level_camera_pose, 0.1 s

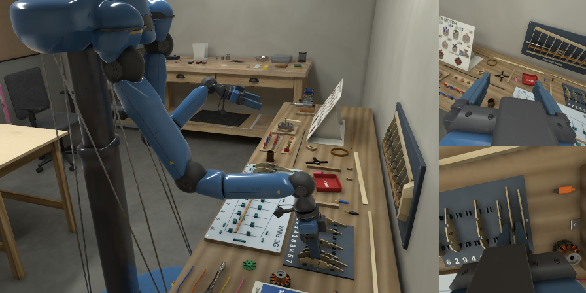R 269 711 850, 24 97 -8, -32 0 -95, 14. L 157 442 1495, 94 34 -6, -6 0 -100, 94. Base. Camera 752, -1 40 92, 100 2 0
R567678462524597492468500405014 L539610624594534494494500400094 B500500500

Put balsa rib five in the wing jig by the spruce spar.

R568680462525597492468500405014
